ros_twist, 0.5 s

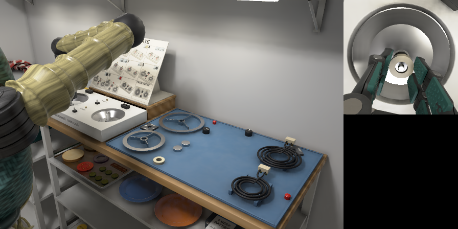R 580 355 942, 0 0 -100, 26 -97 0, 37. Base. Camera -146 -884 1444, 71 58 -41, 63 -77 0

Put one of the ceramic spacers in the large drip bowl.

twist: {linear: {x: 0.000, y: 0.002, z: -0.045}, angular: {x: 0.00, y: 0.00, z: 0.00}}
gripper: {position: 0.027}
cmd_vel: {linear: {x: 0.000, y: 0.000}, angular: {z: 0.000}}
